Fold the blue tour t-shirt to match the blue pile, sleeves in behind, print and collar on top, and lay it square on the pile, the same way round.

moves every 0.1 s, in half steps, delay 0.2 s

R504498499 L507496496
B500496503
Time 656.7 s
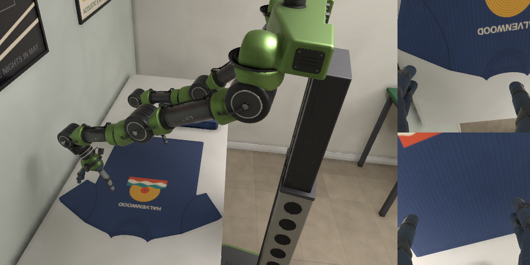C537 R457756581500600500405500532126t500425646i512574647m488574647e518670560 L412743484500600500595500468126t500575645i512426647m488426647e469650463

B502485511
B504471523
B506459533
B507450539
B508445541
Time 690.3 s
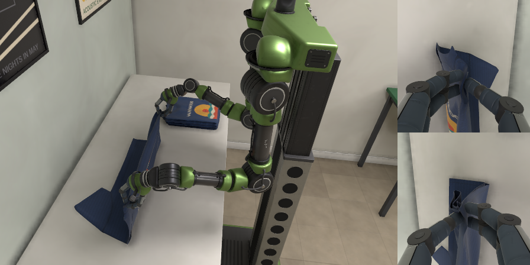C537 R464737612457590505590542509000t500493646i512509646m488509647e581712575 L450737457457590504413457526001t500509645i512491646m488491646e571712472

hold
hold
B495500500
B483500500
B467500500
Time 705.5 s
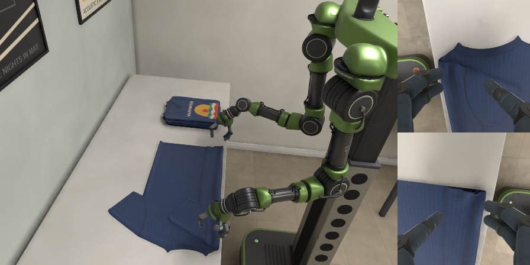C537 R545766605482598502598518508056t500463646i512536647m488536647e650711566 L530766449481598501405482526056t500537645i512464647m488464646e640711468

hold
hold
B503499500
B512497500
B524494500
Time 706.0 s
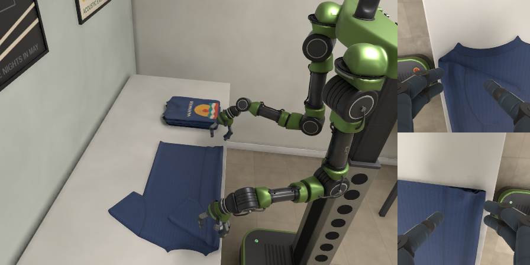C537 R545766605481598502598518508056t500463646i512536647m488536647e650711566 L530766449482598501405482526056t500537645i512464647m488464646e640711468

R496504503500500498500 B536491500
R491506504 B545488500
B552486500
B555485500
B555485500
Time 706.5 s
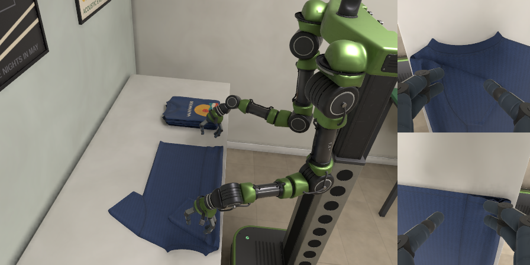C537 R529765610482598502598518508056t500463646i512536647m488536647e636711571 L514766455481598502405481526056t500537645i512464647m488464646e626711473

B551487500
B544489500
B535491500
B524493500
B512497500
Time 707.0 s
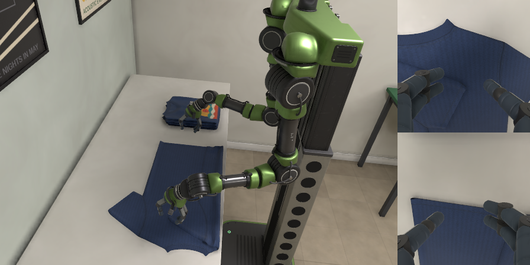C537 R501766621482598502598518508056t500463646i512536647m488536647e609711581 L486766465482598501405482526056t500537645i512464647m488464646e599711483

hold
hold
hold
hold
hold
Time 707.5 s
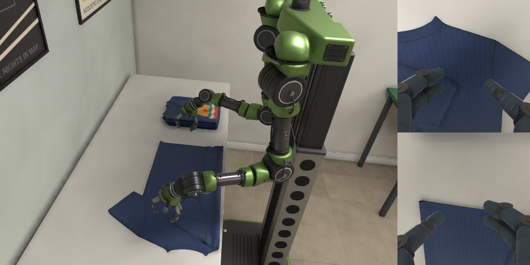C537 R498765622482598502598518508056t500463646i512536647m488536647e603711583 L483765467481598501405482526056t500537645i512464647m488464646e593711486

hold
hold
hold
hold
R495498495500500498500t500505500i500495500m500495500 L485498509500500498500t500495500i500505500m500505500
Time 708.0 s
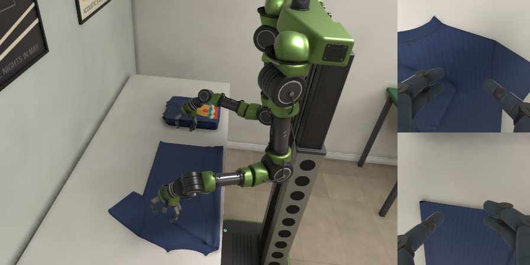C537 R497766622482598502598518508056t500463646i512536647m488536647e602711584 L482766467482598501405482526056t500537645i512464647m488464646e592711485

R482500491 L461500520499502496500
R467504486499500494500t500501500i500499500m500499500 L433504534499502494500t500495500m500505500
R458508482498500492500t500507498i500495499m500495499 L417508543498504492500t500494499i500505499m500504499
R451512479498500492500t500501500i500499500m500499500 L406512549500504492500t500499500i500501500m500502500
R449514478498500492500t500506499i500495499m500495499 L404514552500502492500
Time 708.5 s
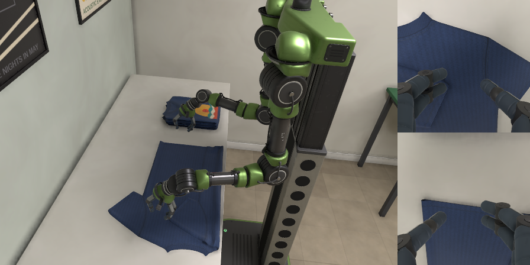C537 R494766620484599502598516508049t500466646i512532647m488533647e600711585 L476766470484599501405484527046t500532645i512469647m488469646e587712483

R449518478498500492500t500499500i500500501m500500501 L404516550500502492500
R449522478500500492500t500499500 L404520550498502492500
R447524478500500492500i500501500m500501500 L404522550498502492500
R445528478498500490500 L404526550500502492500
R445534480498500490500 L405532547500500492500
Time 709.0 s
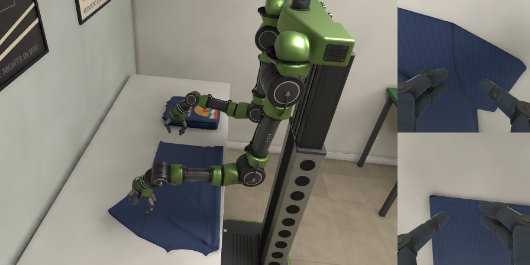C537 R483770616491600501599509507044t500469645i512530647m488530647e589712590 L455770481491600501405491529045t500531645i512470647m488470646e565712480

R445540482498500490500 L409540545500500492500
R448544484498500492500 L416546541498500492500
R452546485499500494500 L427546535499500494500
R463540487499500496500 L444538527499500496500
R476530491 L463528520500500498500
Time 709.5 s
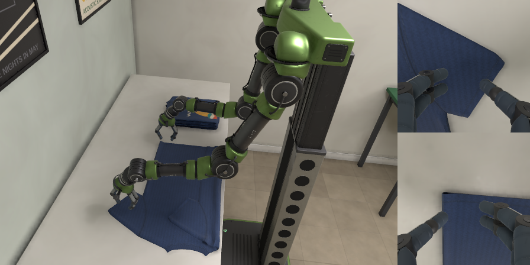C537 R471778612498600500600502507044t500469645i512530646m488530646e575711594 L435779491498600500404498529045t500531645i512470647m488470646e540705482

R487516495500500498500 L480516512500500498500
hold
L500500500
hold
hold
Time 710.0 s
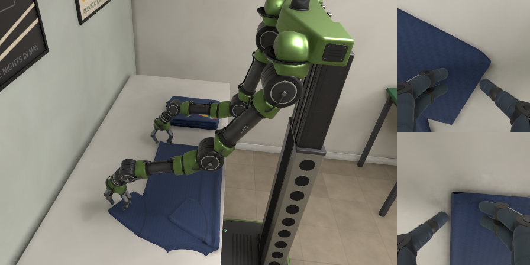C537 R466784610500600500600500507044t500469645i512530646m488530646e567710595 L428784494500600500404500529045t500531645i512470647m488470646e527697484

hold
R502506500 L502504498
R504512501 L501510496502500500500
R504516501 L501516494
R504516501 L503516493
R504514499 L501514496
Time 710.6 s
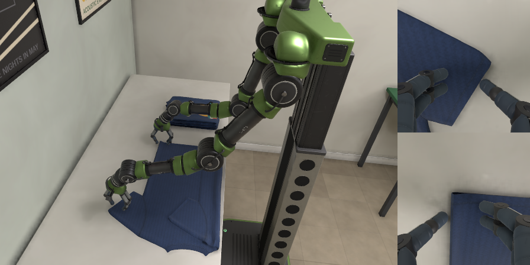C537 R466785610500600500600500508044t500469645i512530646m488530646e567710595 L428785494500600500404500529045t500531645i512470647m488470646e526697484

R504512499 L502510498
hold
hold
hold
hold
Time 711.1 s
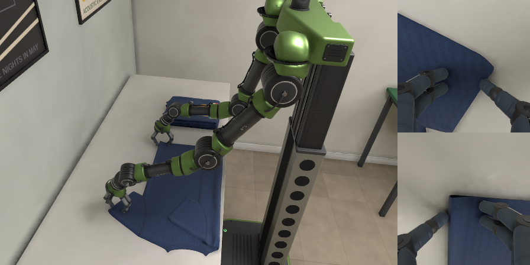C537 R467788610500600500600500507044t500469645i512530646m488530646e567710595 L428788493500600501404500529045t500531645i512470647m488470646e524696484

Ri500501501
Rm500501501
L504498501
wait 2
Ri500501500
hold
Rm500501500
hold
R502502500 L502500500
R502504500 L502502500
L502504500
Ri500502500 L504506499
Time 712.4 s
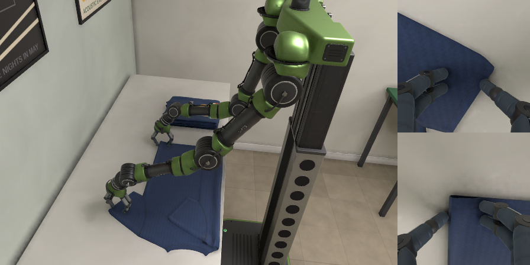C537 R467788610500600500600500507044t500469645i512530647m488530647e567710595 L428788493500600501404500529045t500531645i512470647m488470646e524696484

Rm500501500 L504504499
R502504500 Lm500499500
hold
Ri500502501
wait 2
Rt500504500i500496500m500496500 Lt500495500i500505500m500504500
hold
Rt500504500i500496500m500496500 Lt500495500m500504500
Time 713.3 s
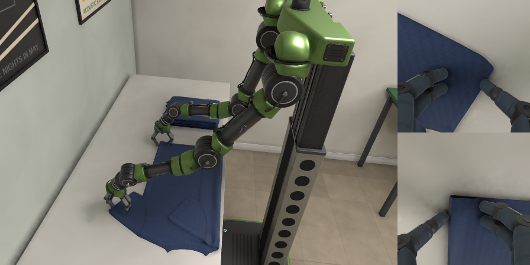C537 R467788610500600500600500507044t500469645i512530646m488530646e566710595 L428788493500600500404500529045t500531645i512470647m488470646e523695484

R500504500500500502500t500504500i500496500m500496500 L502504500t500495500i500505500m500504500
Rt500504500i500496500m500496500 Lt500495500i500505500m500504500
Rt500504500i500496500m500496500 Lt500495500m500504500
Rt500504501i500496501m500496501 Lt500496500i500504500m500504500
Rt500504501i500496501m500496501 Lt500496500i500504500m500504500
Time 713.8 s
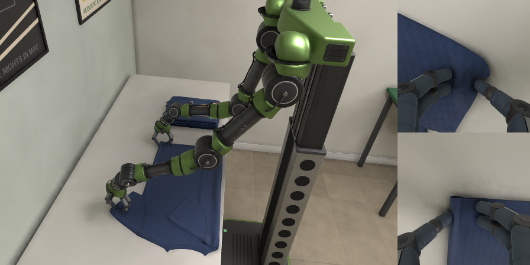C537 R467788610500600500600500507033t500476645i512525646m488526646e566710595 L428788493500600500404500529031t500523645i512475646m488476646e523695484

Rt500504500i500496500m500496500 Lt500496500i500504500m500504500
Rt500506500i500495500m500495500 Lt500496500i500504500m500504500
R500502500t500506500i500495500m500495500 Lt500496500i500504500m500504500
Rt500505500 Lt500496501
R502504500t500506500i500496501m500496501 Lt500496501i500503501m500504501
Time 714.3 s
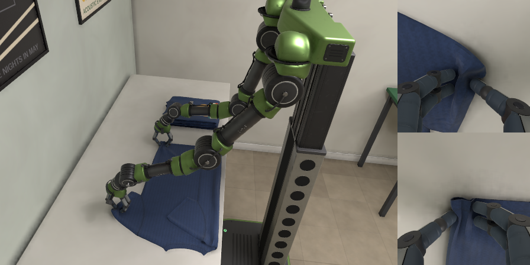C537 R467788610500600500600500507020t500482646i512520646m488520646e566710595 L428788493500600500404500529019t500517645i512480646m488481646e523695484

Rt500506499i500496500m500496500 L504504501t500495500i500503501
Rt500506500i500496500m500495500 Lt500494500i500504501m500504501
Rt500505500i500495500m500495500 Lt500494500i500505500m500505500
Rt500505500 Lt500495500i500505500m500505500
Rt500506499i500496500m500496500 L502504500t500494500i500505500m500505500
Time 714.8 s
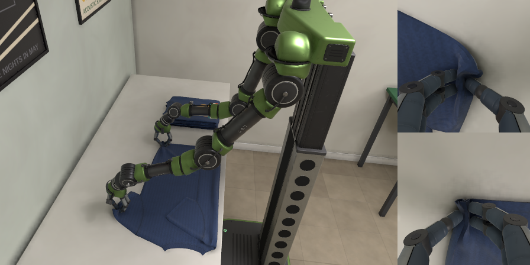C537 R467788610500600500600500507006t500491646i512514646m488514646e567710595 L428788493500600500404500529008t500510646i512485647m488485647e523695484

Rt500506499i500496500m500495500 Lt500494500i500505500m500505500
R500504500t500502499i500495500 Lt500494499i500505500m500505500
Rm500499500 Lt500498499i500506500m500506500
Rt500509496i500495498m500494498 Li500501499m500504499
R500504500t500521489i500487494m500485494 Lt500485493i500510496m500510496
Rt500530481i500479489m500477489 Lt500474485i500518491m500518491
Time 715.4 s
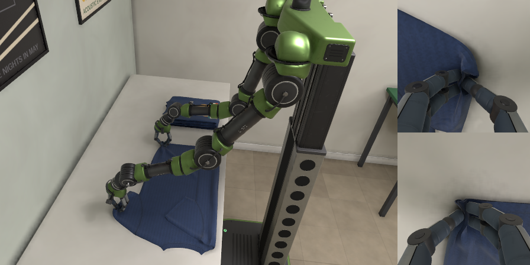C537 R467788611500600500600500507002t500492646i512510647m488512647e566710595 L428788493500600500404500529000t500506647i512489648m488491648e523695484

Rt500531479i500477488m500475487 Lt500467477i500525487m500525486
hold
Rm500476488 Lt500469479m500524487
R502504500
hold
L504506499
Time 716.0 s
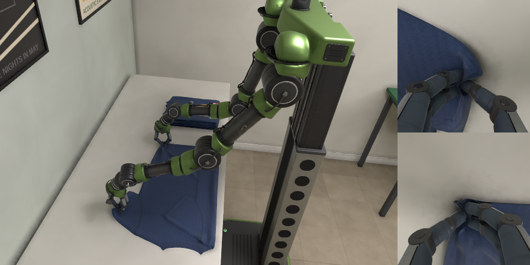C537 R467788611500600500600500507000t500495645i512510646m488511646e566710595 L428788493500600501404500529000t500503645i512491646m488491647e523695484

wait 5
L504504499
R502506500
hold
R502504500 L504506499
hold
hold
hold
R502500500 L508492498
R502494500 L512478500498500500500
R504486499 L518460498
R506480499 L522442500
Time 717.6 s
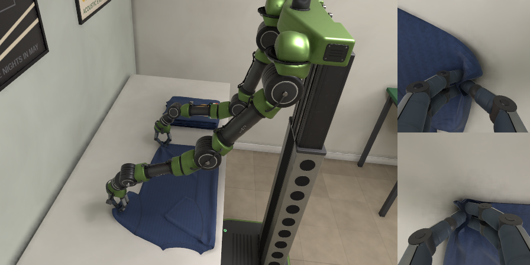C537 R467788611500600500600500507000t500495645i512510646m488511646e566710595 L429788493500600501404500529000t500503645i512491646m488491647e523695484

R510476500 L532434498
R512476500500500502500 L538434496500500502500
R512478500501500504500 L542438496
R512480500501500506500 L546440495500500502500
R514482499501500506500 L550444494
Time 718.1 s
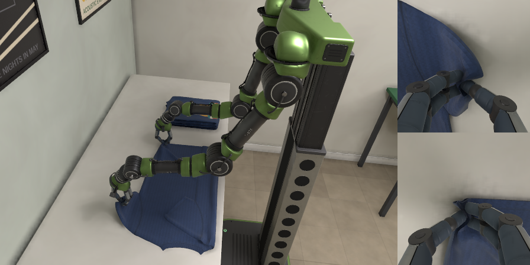C537 R468784610499600500600501508000t500496645i512510646m488511646e569710595 L434776492499600500404499529000t500503645i512491646m488491647e535702483

R516482499501500506500 L554448493500500502500
R520484500501500506500 L558456495500500502500
R522486500502500508500 L562462494
R520488500502500508500 L566466495500500502500
R520488498500500508500 L568470495
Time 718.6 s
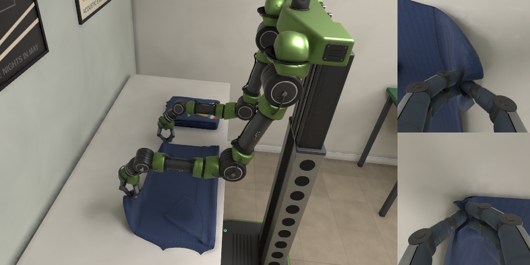C537 R471781610495600501600505508000t500496645i512510646m488511646e575711594 L445765491497600500404497529000t500503645i512491646m488491647e548708482

R520490498500500508500 L570474494500500502500
R522492500500500508500 L570478492
R522494500502500508500 L572482492500500502500
R524494497502500510500 L572486494
R522496498502500510500 L574492493500500502500
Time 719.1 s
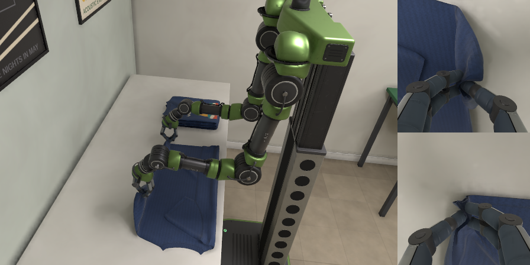C537 R475779610489599501599511507000t500496645i512510646m488511646e582712592 L459759490496600500404496529000t500503645i512491646m488491647e563711482

R524498497502500510500 L574500493501500504500
R522500500500500510500 L574508491
R524502497500500510500 L572516494499500504500
R522504498500500512500 L570520494499500506500
R522506498502500510500 L568526495
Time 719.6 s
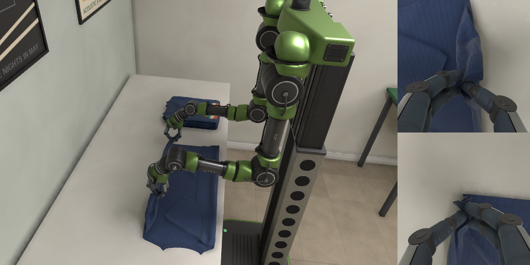C537 R479778610482598502598518508000t500496645i512510646m488511646e589712591 L474759488493600501404493529000t500503645i512491646m488491647e579712481

R522504500502500512500 L568530493501500506500
R520504500502500512500 L566532493501500506500
R520506498500500510500 L566536493501500506500
R520508498500500510500 L564538493499500506500
R518508498500500510500 L562542494500500508500
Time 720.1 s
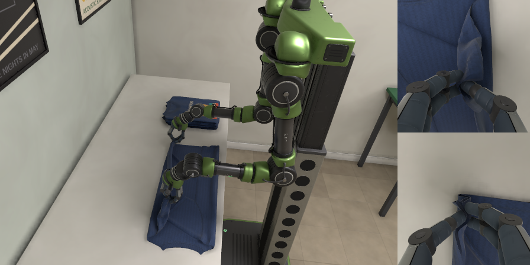C537 R484779610474597503596526508000t500496645i512510646m488511646e596712589 L488765487489599501405489529000t500503645i512491646m488491647e596710481

R518508498502500510500 L558544495502500508500
R516510497502498510500 L556548495502500508500
R516510499502500510500 L552550494502500508500
R518514498500500510500 L548552495499500506500
R516514499500500510500 L542550496499500506500
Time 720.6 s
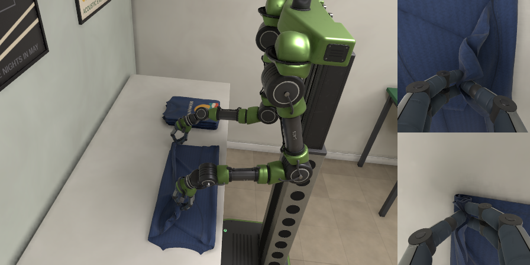C537 R487781609467594504594532509000t500496645i512510646m488510646e602711587 L500774486484599501406484529000t500503645i512491646m488491647e610707482

R514512499500500508500 L532540498
R510510500501500506500 L524530497501500504500
R506506501501500504500
L506508499
R502500500
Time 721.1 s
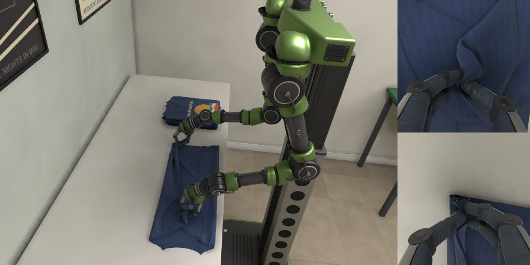C537 R490784609462592504592538509000t500496645i512509646m488510646e605710586 L507783485480598501406481529000t500503645i512491646m488491647e616704483

hold
L502500500
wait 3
Rt500529481i500478489m500477489 Lt500470479i500523488
Rt500518488i500487493m500486493 L500498500t500481487i500514493m500515492
R504498499500500498500t500494498i500505499m500504499 L502498500500500498500t500506497i500495498m500495498
R506498499499502496500t500475501i500520501m500519501 L506498501501500496500t500525500i500480500m500479500
R508498498498502492500t500471501i500523501m500522501 L508498500501500496500t500529501i500476501m500476501
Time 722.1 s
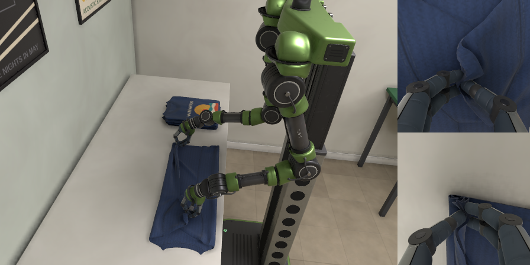C537 R490784609461592504592538509000t500495645i512510646m488510646e606710586 L508784485480598502406480529000t500503645i512491646m488491646e617704483

R510500498498500492500i500518501m500518501 L510498500501500496500t500524501m500480501
R510500500498500492500t500491500i500508500m500508500 L510500498499500496500t500511500i500491500m500492500
R510500500500500492500i500502500m500502500 L510500498499500494500t500503500i500497500
R510498500500500492500 L508500498499500494500
R510498498500500490500 L508498498499500494500
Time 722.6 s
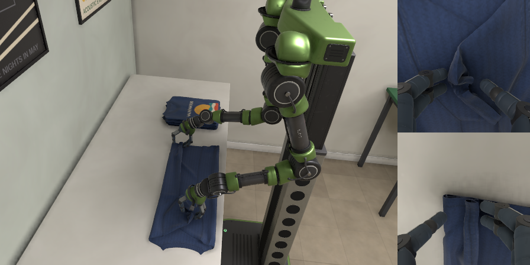C537 R491784609465594503594534508048t500467645i512532646m488532647e606710586 L509784485483599502406483529048t500533645i512468646m488468646e617704483

R508498498498500492500 L508498500
R510500498498500492500 L510498500499500496500
R510500500498500492500 L510500500499500496500
R510500500500500490500 L510500498501500494500
R510498500500500490500 L508500498
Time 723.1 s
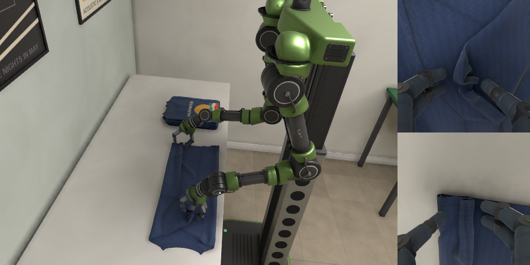C537 R493784608471596503596528508048t500467645i512532646m488532647e606710586 L511783485487599501405487529048t500533645i512468646m488468646e617703483

R508498498500500492500 L508500498499500494500
R508498498498500492500 L508500498499500494500
R510498500498500492500 L510498498499500494500
R518498498498500492500 L516496499501500494500
R526496499500500490500 L520494498498500492500
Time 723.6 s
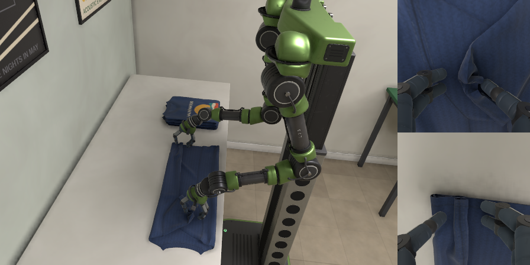C537 R495784608478597503597522508048t500467645i512532646m488532647e605711586 L513784485491600501405491529048t500533645i512468646m488468646e617703483

R532494496500500490500 L524490497498500490500
R534486495498500490500 L524482497498500490500
R534474495498500488500 L520472498500500492500
R532462498498500488500 L512460498500500492500
R522446500500500488500 L501446496
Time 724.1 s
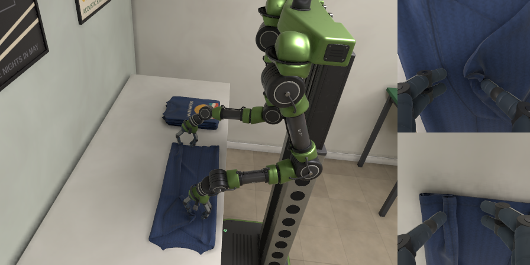C537 R500783608484599502598516507048t500467645i512532646m488532647e607710585 L517782484497600500404497529048t500533645i512468646m488468646e618703483

R514436499500500488500 L488436492
R508434498500500490500 L477432488
R504440499500500492500 L469438488
R502458500 L476458493
hold
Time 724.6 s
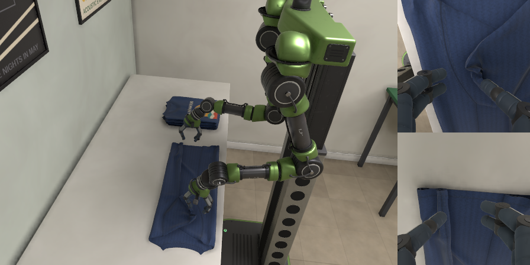C537 R505772607492600501599507507048t500467645i512532646m488532647e609710585 L517771483500600500404500529048t500533645i512468646m488468646e618703484

L498494498
hold
hold
hold
hold
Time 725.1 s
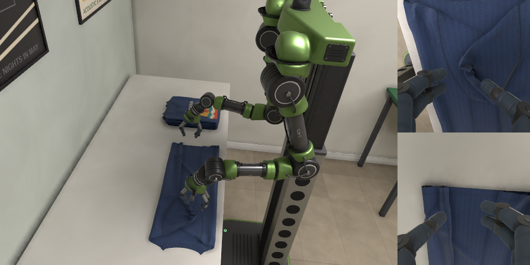C537 R505767607495600501600505507048t500467645i512532646m488532647e609710585 L513766482500600500404500529048t500533645i512468646m488468646e616704484

hold
L498500500
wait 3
L489502498500502500500
L477504496500504500500
L462510493500506500500
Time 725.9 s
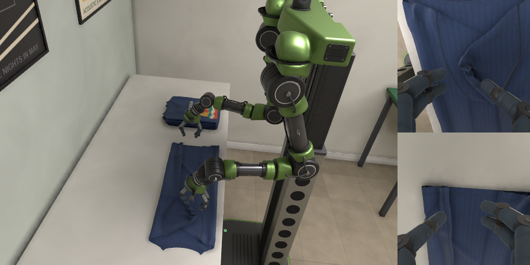C537 R505767607495600501600505507048t500467645i512532646m488532647e609710585 L513766482500600500404500529048t500533645i512468646m488468646e615704484

L452516493498508500500
L446522495498510500500
L446528496500510502500
L451534500500512502500
L455538501500512502500
